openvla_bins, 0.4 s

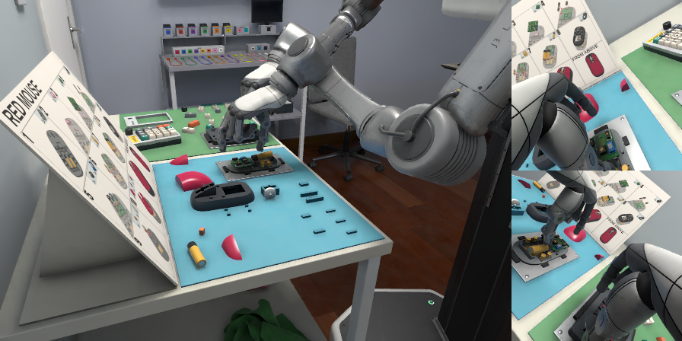R 2 -137 961, -14 94 33, -76 11 -64, 21, tips 15 25 122, 17 77 124, 7 47 81, -11 43 72. L -31 -56 822, -16 86 49, 91 -6 41, 47, tips 12 -8 134, 16 -95 135, 7 -47 80, -10 -44 71. Base. Camera 363, 0 -90 -44

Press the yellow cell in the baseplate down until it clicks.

128 128 128 128 128 128 50 128 128 128 128 128 128 128 128 128 128 128 128 129 137 133 128 128 128 116 128 128 128 128 128 128 128 128 128 128 128 128 128 128 128
